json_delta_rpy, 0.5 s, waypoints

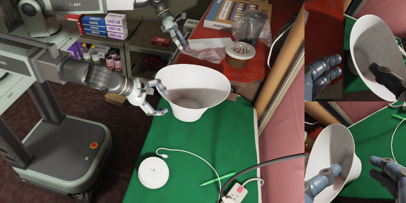R 683 -83 230, 67 42 -61, 3 -84 -54, 45, tips 0 -32 145, 12 30 146, -12 30 146. L 682 264 231, 63 -44 -64, -9 -86 50, 45, tips 0 31 146, 12 -30 146, -12 -30 146. Camera 793 -595 769, -20 67 -72, 96 28 0

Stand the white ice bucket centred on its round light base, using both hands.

{"right": {"position": {"x": 6.5, "y": 14.1, "z": -17.6}, "rotation": {"roll": 1.8, "pitch": 2.6, "yaw": 0.0}, "thumb": {"thumb_x": 0.0, "thumb_y": -0.3, "thumb_z": 0.1}, "index": {"index_x": 0.0, "index_y": 0.4, "index_z": 0.1}, "middle": {"middle_x": 0.0, "middle_y": 0.4, "middle_z": 0.1}}, "left": {"position": {"x": 7.7, "y": 2.1, "z": -19.0}, "rotation": {"roll": -4.2, "pitch": 2.5, "yaw": 4.9}, "grip": 0.36, "thumb": {"thumb_x": 0.0, "thumb_y": 0.5, "thumb_z": 0.1}, "index": {"index_x": 0.0, "index_y": -0.6, "index_z": 0.1}, "middle": {"middle_x": 0.0, "middle_y": -0.6, "middle_z": 0.1}}}
